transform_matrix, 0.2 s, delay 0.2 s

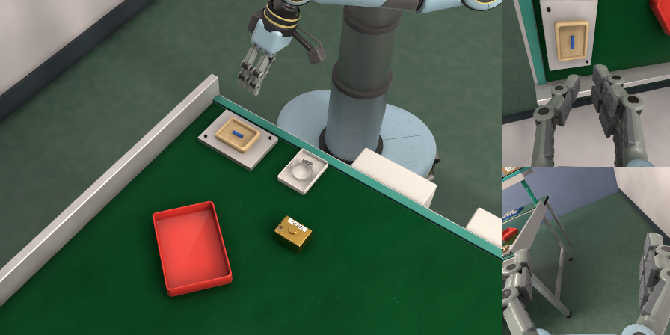R 397 -490 228, 72 68 -10, 62 -71 -33, 104. L 347 339 170, 36 11 -93, 65 69 33, 14. Camera 469 1239 1103, -8 -60 -80, -99 15 -1
right matrix: 0.300 0.624 0.722 0.397 -0.176 -0.707 0.685 -0.490 0.938 -0.332 -0.102 0.228; gripper: 0.104
left matrix: -0.675 0.646 0.356 0.347 0.716 0.690 0.107 0.339 -0.176 0.327 -0.928 0.170; gripper: 0.014

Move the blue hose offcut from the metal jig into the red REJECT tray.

right matrix: 0.299 0.624 0.722 0.397 -0.176 -0.707 0.685 -0.490 0.938 -0.332 -0.102 0.203
left matrix: -0.674 0.647 0.357 0.347 0.718 0.688 0.108 0.339 -0.176 0.329 -0.928 0.144
